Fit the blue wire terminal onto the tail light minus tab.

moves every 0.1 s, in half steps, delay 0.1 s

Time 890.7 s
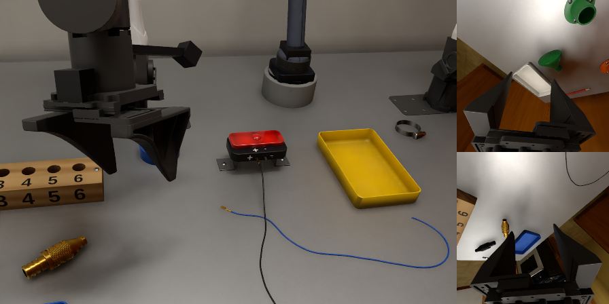C537 R487586346510591460586472458075 L636584377501594465571524566075

hold
R507500503497492502500
R515500510492480507489
R533502520484462512500
R552504529475442517490
R563508532472428519500
R566510528469420518491
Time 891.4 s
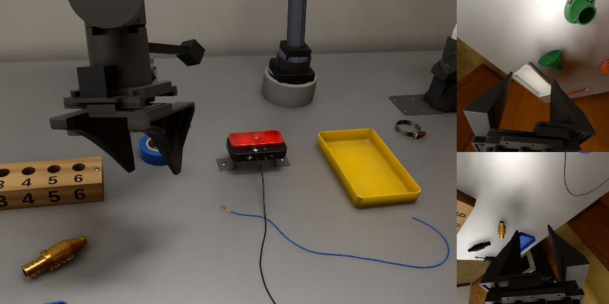C537 R493586350514589457593473475054 L636584377501594465571524566075

R566518526476414522500
R564526525485412525490
R562536526499410533500
R558548531513410541491
R547558532522410549500
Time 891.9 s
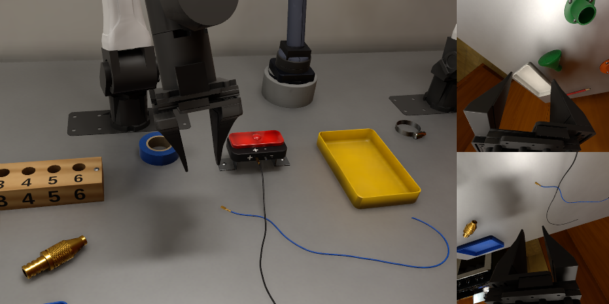C537 R507591357525589461595485527027 L636584377501594465571524566075

R533568536530408554496
R514570536533410555500
R500564531535412551500
R493552523531422544500
R489538516525436534500
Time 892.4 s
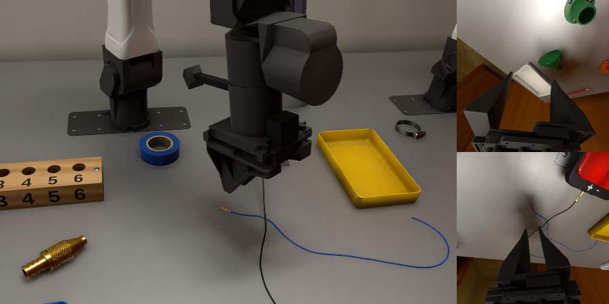C537 R515603362511599489571500570022 L635584377501594465571524566075

R486524511519454524500
hold
hold
hold
R496500500499496503492
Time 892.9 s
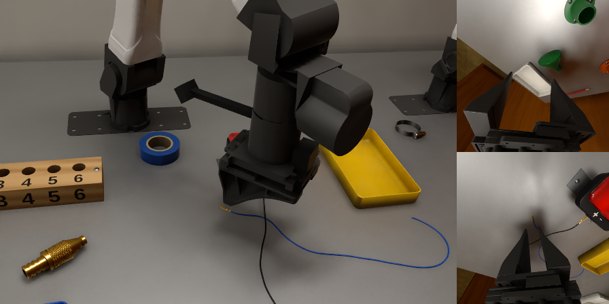C537 R514608364501600500553499585022 L636584377501594465571524566075

R498506501496500500500
R501512502491506496500
R503520501490508494500
R505522497
R508528493491508496500
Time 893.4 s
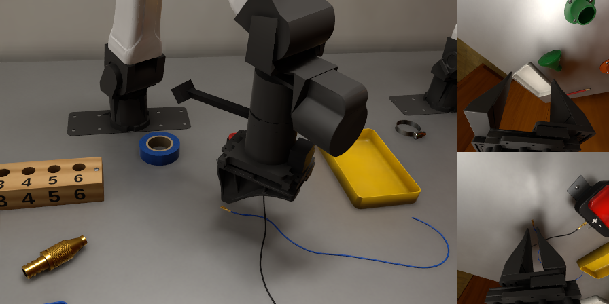C537 R513609366501600499554500584014 L636584377501594465571524566075

R508530490495506499500
R508528490498504501500
R509524488
R508516490499502503500
hold
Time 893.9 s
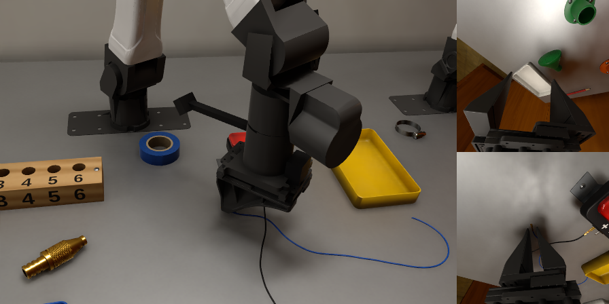C537 R514614365501600498556501583014 L635584377501594465571524566075

hold
R503500498500502500500
R503496501
R504496500501504497500
R506500499
R506502499
R505506501
hold
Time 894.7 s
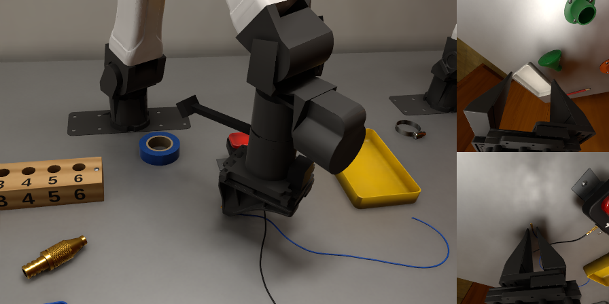C537 R514614365501600499556501583014 L636584377501594465571524566075

hold
R503506501
R503506501501502497486
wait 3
R504504502
R504492502500508496500
R504476502500518496500
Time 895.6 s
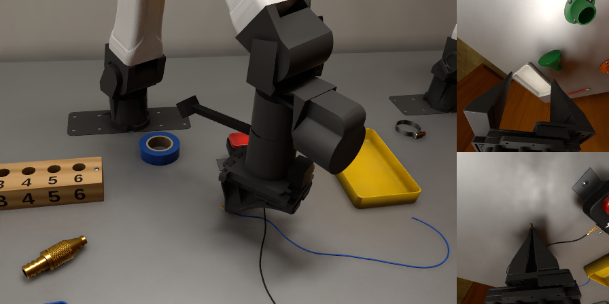C537 R514614365501600499557501582002 L636584377501594465571524566075

R508462502500530496500
R514450503501542497500
R521450508502550499500
R529456518504554502500
R536464525505556504500
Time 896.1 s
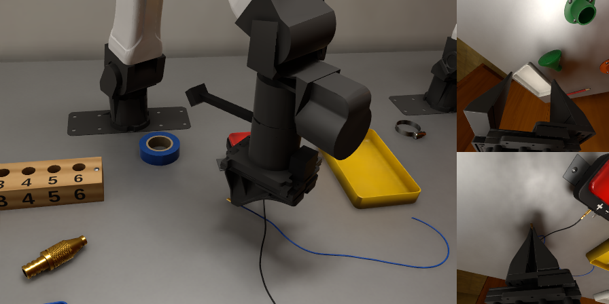C537 R516609363503600496567501574002 L636584377501594465571524566075

R539472530505558504500
R542484535505560504500
R541496538504562502500
R539506542503564501500
R536512544500564500500
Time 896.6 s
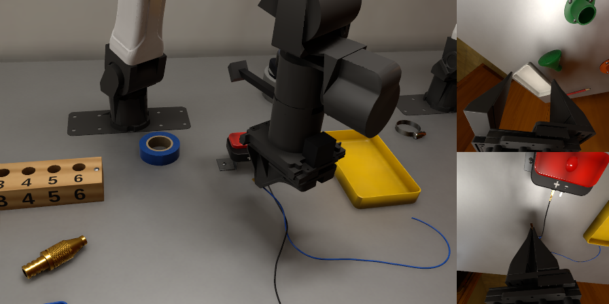C537 R525604368503600497587499549002 L635584377501594465571524566075

R526518543500562500500
R520518537497558499500
R512514528496546498500
R509508518
R507504508
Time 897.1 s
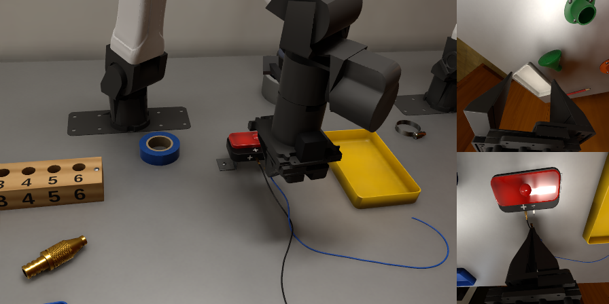C537 R528607376501600498597500523002 L635584377501594465571524566075

hold
hold
hold
R503498501
R502498508499500498500
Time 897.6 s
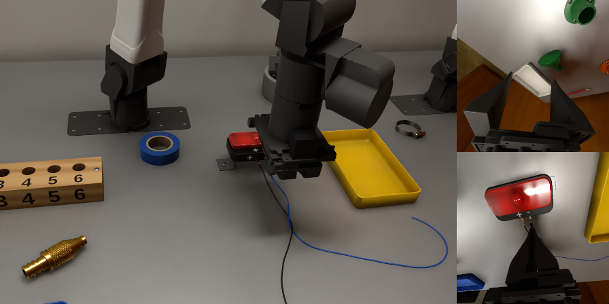C537 R529607378501600497599499515002 L635584377501594465571524566075

R502496511
R501496509
R501496506
hold
R500498504
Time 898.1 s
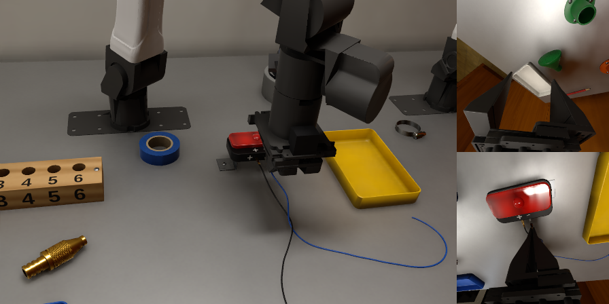C537 R529607379502600497599498516002 L635584377501594465571524566075

hold
hold
hold
R499498503
R499496505
R498496508
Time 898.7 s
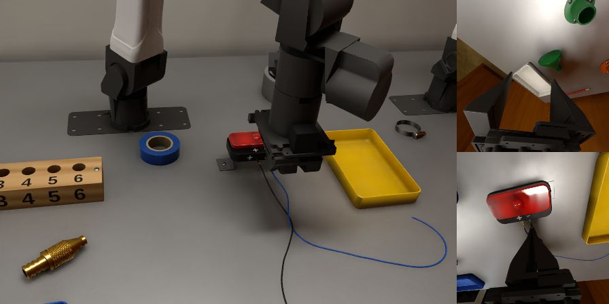C537 R529606380502600497599498516002 L635584377501594465571524566075

R496496509
R493498511503502501500
R491498512504502502500
hold
R494496510
hold
